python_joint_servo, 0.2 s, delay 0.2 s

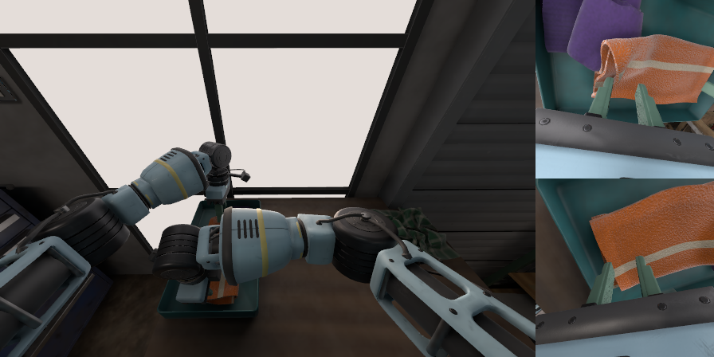R joints 98 -11 -91 88 65 -92 8, 382 149 66, 16 1 -99, 99 0 16, 32. L joints 99 16 -72 57 79 -104 -51, 583 154 89, -24 1 -97, -97 0 24, 32. Torso joints 431. Base. Head 0 38. Camera 187 0 553, 79 0 -61, 0 -100 0
right.servo_j([1.706, -0.187, -1.595, 1.528, 1.130, -1.605, 0.138])
right.gripper.move(0.032)
left.servo_j([1.720, 0.288, -1.260, 0.999, 1.377, -1.817, -0.886])
left.gripper.move(0.032)
torso.move(0.431)
base.move(0.000, 0.000, 0.000)
head.move(0.002, 0.662)

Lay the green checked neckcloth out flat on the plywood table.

right.servo_j([1.707, -0.188, -1.594, 1.528, 1.131, -1.605, 0.138])
left.servo_j([1.723, 0.285, -1.260, 0.992, 1.377, -1.818, -0.889])
